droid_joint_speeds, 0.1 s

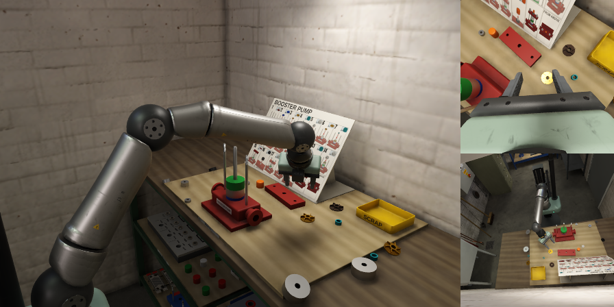R joints -12 31 -25 77 47 59 -70, 707 41 134, 42 39 -82, 68 -74 -1, 62. Torso joints 321. Base. Camera 27 -688 597, 48 80 -35, 85 -52 -1

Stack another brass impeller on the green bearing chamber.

[0.30, 0.39, 0.20, -0.23, 0.15, 0.08, -0.48, 0.44, 0.000, 0.000, 0.000, 0.00]
